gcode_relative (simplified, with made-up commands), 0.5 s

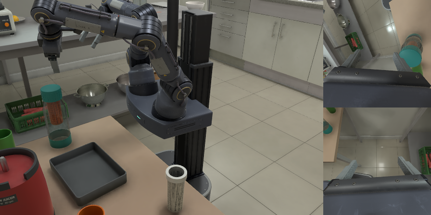R 306 -264 256, 63 11 -77, 22 -97 5, 110. L 504 108 315, -11 -50 -86, 31 80 -51, 87. Base. Camera 629 1156 659, -41 -78 -48, -89 46 1

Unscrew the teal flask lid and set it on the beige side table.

T1 G91 G1 X50.4 Y69.1 Z-15.9 A5.7 B-0.2 C18.9 S110.0
T2 G91 G1 X10.7 Y13.8 Z-16.1 A12.0 B-18.3 C-45.8 S87.0
